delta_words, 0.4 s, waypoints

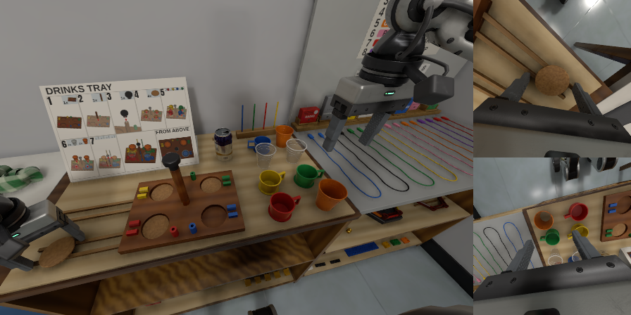R 226 202 279, 1 100 0, -98 1 -22, 76. L -417 413 152, 0 100 0, -75 0 -66, 84. Base. Head -13 41. Camera 444, 0 66 75, 100 0 0

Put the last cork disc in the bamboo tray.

R near 1 L up 1 ccw 1 close 26
